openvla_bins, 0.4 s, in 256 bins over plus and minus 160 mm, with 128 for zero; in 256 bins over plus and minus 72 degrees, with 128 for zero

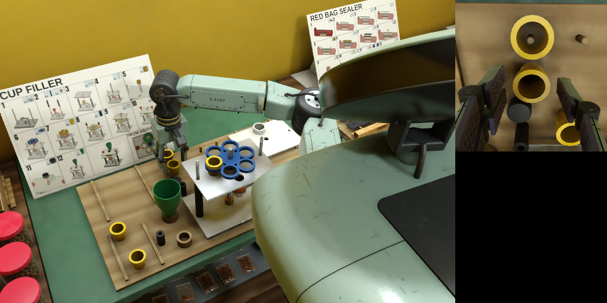R -155 26 1168, -1 74 67, 87 -32 37, 54. Base. Camera 864, 2 -74 -67

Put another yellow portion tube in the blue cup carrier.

128 128 128 128 128 128 73 128 128 128
